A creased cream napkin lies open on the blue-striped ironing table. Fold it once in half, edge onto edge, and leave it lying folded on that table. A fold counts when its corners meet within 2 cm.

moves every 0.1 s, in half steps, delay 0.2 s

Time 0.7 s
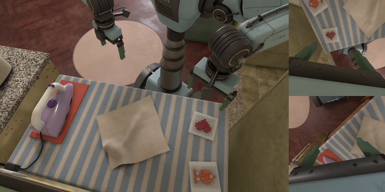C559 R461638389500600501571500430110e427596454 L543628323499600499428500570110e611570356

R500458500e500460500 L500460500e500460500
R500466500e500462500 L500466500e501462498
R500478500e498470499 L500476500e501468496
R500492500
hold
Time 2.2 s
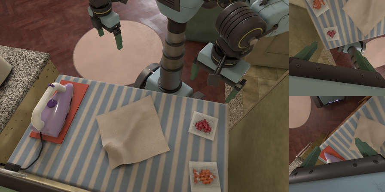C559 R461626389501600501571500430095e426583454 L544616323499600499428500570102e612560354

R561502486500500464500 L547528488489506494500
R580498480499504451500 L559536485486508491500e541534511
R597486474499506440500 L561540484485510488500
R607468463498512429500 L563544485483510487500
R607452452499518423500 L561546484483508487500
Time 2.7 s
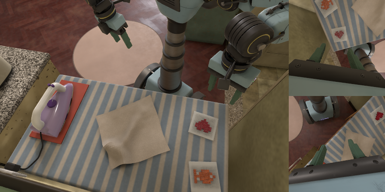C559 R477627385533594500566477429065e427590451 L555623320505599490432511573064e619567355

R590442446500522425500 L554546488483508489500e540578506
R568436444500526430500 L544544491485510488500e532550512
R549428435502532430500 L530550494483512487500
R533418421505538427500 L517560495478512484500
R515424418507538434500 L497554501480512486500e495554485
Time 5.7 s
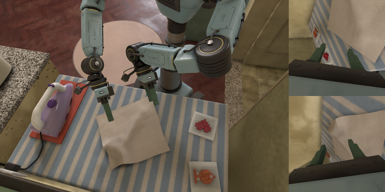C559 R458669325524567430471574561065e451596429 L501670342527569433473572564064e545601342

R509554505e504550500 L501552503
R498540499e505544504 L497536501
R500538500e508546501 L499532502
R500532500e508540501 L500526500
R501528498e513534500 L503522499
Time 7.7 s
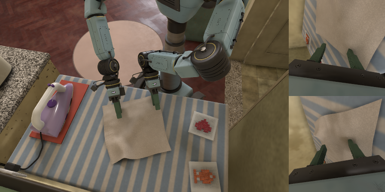C559 R464686337513568428487573567064e448600431 L506685345512569429487572568063e545607342

R515510574503532499500e491478507 L523510523503534497500
R514510571503532499500e483492513 L520508522501534498500
R512510571504530500500e475510516 L518508521501532498500e522502493
R512510566504528500500e469524521 L516508521501530498500e531512492
R509510552503522499500e473526516 L513508516501524498500e531516492
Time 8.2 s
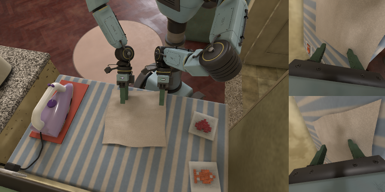C559 R468686355492568427508573568064e447590433 L511685350490569428508572568063e551605340

R504510536503514499500e483520511 L509508510501516498500e524512494
R501510520503508499500e492512505 Le514510497
R500508511e494504504
R500494506e491500507 L504494500e517504495
R499478508e479498518 L504478500503498499500e518496496
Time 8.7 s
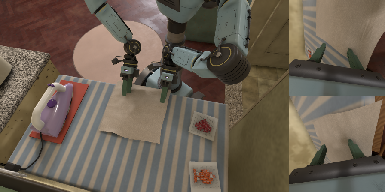C559 R469686364481568430518573566064e441594436 L512685353479569430518573566063e557607338

R485470529499500502500e456504539 L510470514498496499500
R469476555496498500500e434516563 L518474539496496500500
R459486572494498500500e421536586 L522484557496498500500
R462494575493498502500e427548595 L524494562493498502500
R476512572495500502500e447556581 L524512562493498502500e445554527
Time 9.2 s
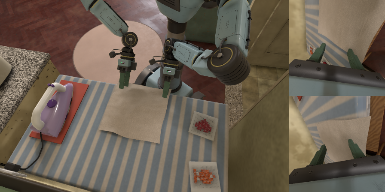C559 R465681372482568429517573566065e432595445 L516680358481568429517573566064e557607338

R492526563495500502500e470552557 L518526560495500502500e417532540
R501532543496500500500e486552538 L512532543496500500500e420514539
R506530524e494552528 L504528523e449512528
R505518510e498534516 L504518508e481508512
R501506503499500502500
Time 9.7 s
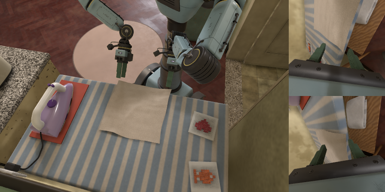C559 R461686388481565426516576562065e420609463 L520685372481564426516577562064e540616346

R500502500 L500502500
hold
hold
hold
R498510495 L495510492
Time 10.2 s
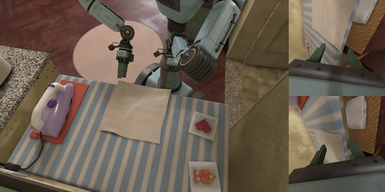C559 R462687389481564426516577562065e420613465 L521687373481564426516577562064e538617348

R493518489 L489518483
R492514482 L488514474
R494504476 L491506473
R495500479 L495502479
R497500484500500500460 L497500486500500500460
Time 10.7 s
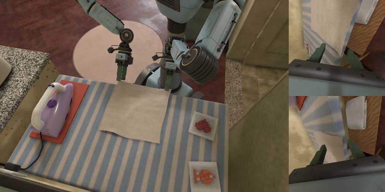C559 R461690386481564426516577562065e420615465 L518689369481564426516577562064e539617347

R498500493500500500460 L498500493500500500460
R501500498500500500460 L499500497500500500460
R500500500500500500460
R500500500500500500469
hold
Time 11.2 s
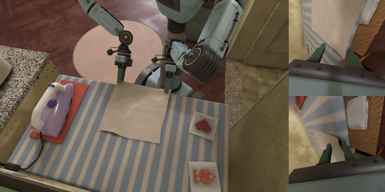C559 R460690383481564426516577562025e421614463 L518689366481564426516577562064e541614345

hold
L500500500500500500460
L500500500500500500465
hold
hold
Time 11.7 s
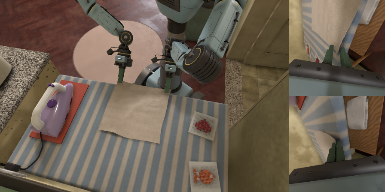C559 R460690383481564426516577562002e421614463 L518689366481564426516577562013e541614345

hold
hold
L499500497509500499500
R500500500503500499500 L500502496521500495500
R499496502507500498500 L500500496535500492500
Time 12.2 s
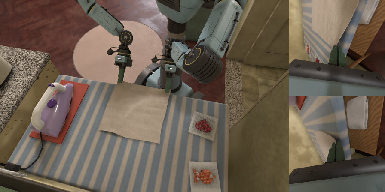C559 R460690383481564426516577562002e421614463 L518689366481565426516576563002e541614345

R501490503514500497500 L502494501547500488500e594452460
R502480511524500494500 L505480510552500487500e614464463
R502470518532500493500 L508464518552500487500e610466472
R500458523541500492500 L509448522544500491500e582458485
R498448523548500490500e516388480 L508438520532500495500e557450491
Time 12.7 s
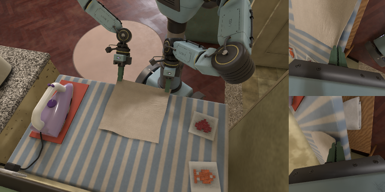C559 R460687385483574435519567572002e421608461 L518687367489589456522546586002e559604337

R494444500549500488500e520420480 L503442499518500496500
R491444471547500489500e518462479 L496448475510500497500
R486444450542500490500e523500466 L489450453510500495500
R485444437538500490500e532510452 L485446437517500494500
R485452426529500491500 L481452423517500495500
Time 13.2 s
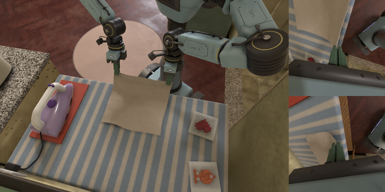C559 R459672384492595470523531592002e424587456 L519671366493597476524525594002e576593335

R482466415514500497500 L479468413510500497500
R481482423504500500500 L482482421505500498500
R485492443 L487492444
R488498468 L492496469
R496498488 L496500488
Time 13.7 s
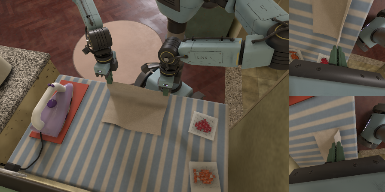C559 R454663364497599487525513596002e435590442 L514662346497599487525514596002e586588336

L499500497
R498500499
hold
hold
hold
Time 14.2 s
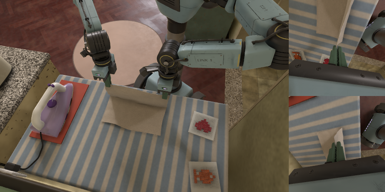C559 R454662361497599486524514596002e438592439 L513662344496599486525514596002e586588336

hold
hold
hold
R496512488 L497512490
R491526471 L494528476
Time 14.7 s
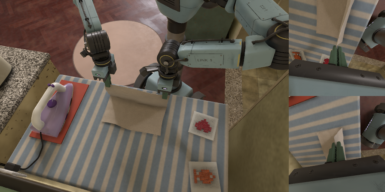C559 R453662361497599486525514596002e438592439 L513662344496599486525514596002e586588336

R488546451 L488546457
R483558436 L483558443
R482566438495500502500 L483566441
R485568448486500503500 L484568445e474526497
R489562462483500505500 L487560459e471522498
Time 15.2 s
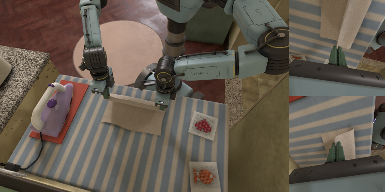C559 R450673350497599487525514596002e447601432 L510672334497599487525514596002e583592336

R491554473483500505500 L491550473
R495538485488500504500 L497536484
R496522492492500504500 L499524491
R499510497 L499512497
R500504500
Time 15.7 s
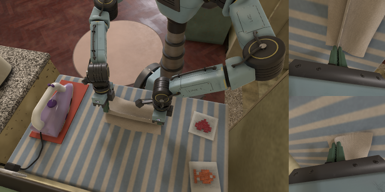C559 R448687342494596474524526593002e456613428 L508686325497599486525514596002e577598335

hold
hold
hold
R499500502 L500498504
R499500504503500499514 L501500509500500500514
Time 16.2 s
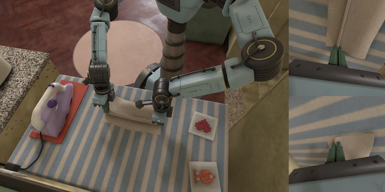C559 R448688342493596474524527593002e456614428 L507687325497599486525514596002e576599335

R499500504 L499500508
R501500503
hold
R498498499500500500529 L501500498500500500529
R496498488495500502500 L498502489497500501500
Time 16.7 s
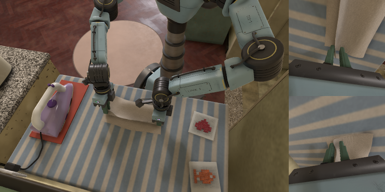C559 R448688343494597475524526594016e456614428 L507687326497599486525514596016e576599335

R496496477489500502500 L496502477
R493496468482500504500 L491504467496500500500
R490496462477500504500 L489506460
R491500460475500506500e500502500 L489508460497500501500
R492502463476500506500 L492508463
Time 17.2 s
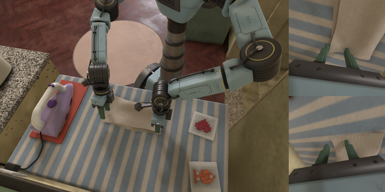C559 R446687337491593465523536590045e456615428 L506687321496599484525517595045e575600335

R496508477481500506500 L494512476
R497510490488500504500 L495512490
R497496501 L498496499
R500470504498500499535 L501472503500500500535e509478499
R500438511 L505442508
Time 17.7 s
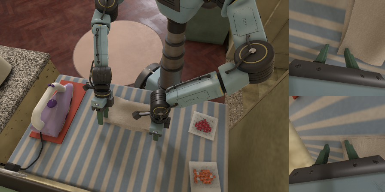C559 R445688331487586450521551583045e456616429 L504690314496598483525517595045e572602335

R499418519 L509420516
R497410526502500501500 L514414520
R498416529503500499500e461430524 L516422521e519480501
R498438523503500499500 L515444518e526472503
R496464516 L510466512e514474503
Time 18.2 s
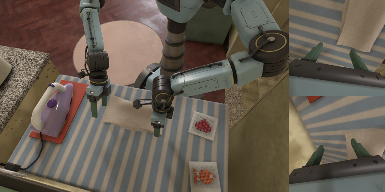C559 R444669336487586450521551583080e445602433 L507672318495598483525518595080e578594335

R497482508 L505484504e510488502
L501498503e500500500
hold
hold
hold
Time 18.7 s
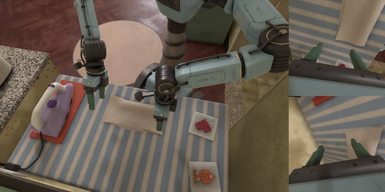C559 R444662339487586451522550584080e441594437 L508665320496598483525517595080e582590336

hold
hold
hold
hold
hold
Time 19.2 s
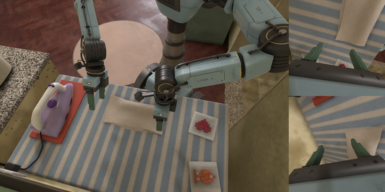C559 R444662339487586451522550584080e441594437 L508665320496599483524517595080e582590336

hold
hold
hold
hold
hold
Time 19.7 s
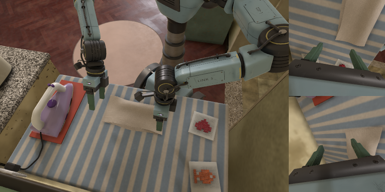C559 R444662339487586451522550584080e441594437 L508665320496599483525517595080e582590336

hold
hold
hold
hold
hold
